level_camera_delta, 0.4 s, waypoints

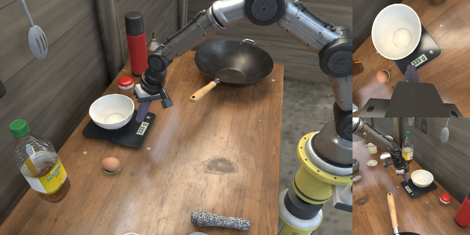R -118 619 636, -32 95 4, 82 25 51, 0. Camera 707, 0 70 72, 100 0 0

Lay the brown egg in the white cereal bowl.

R475493435513470498540
